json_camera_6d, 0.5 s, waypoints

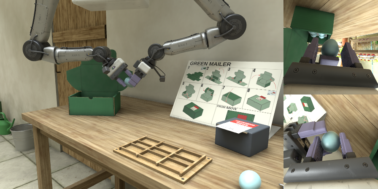R -66 -66 1004, 70 71 7, -71 68 19, 42. L -38 -60 1004, -61 76 20, -9 18 -98, 56. Base. Camera 291, 0 -98 -18
{"right": {"position": [-0.066, -0.066, 1.004], "rotation": [-0.088, 0.179, -0.980, -0.712, 0.677, 0.187], "gripper": 0.042}, "left": {"position": [-0.038, -0.060, 1.004], "rotation": [0.784, 0.619, 0.040, -0.091, 0.179, -0.980], "gripper": 0.056}, "base": [0.000, 0.000, 0.000]}

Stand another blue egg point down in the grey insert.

{"right": {"position": [-0.137, -0.071, 1.049], "rotation": [-0.088, 0.188, -0.978, -0.919, 0.364, 0.152], "gripper": 0.037}, "left": {"position": [0.017, -0.071, 0.941], "rotation": [0.771, 0.483, 0.415, 0.234, 0.391, -0.890], "gripper": 0.052}, "base": [0.000, 0.000, 0.000]}
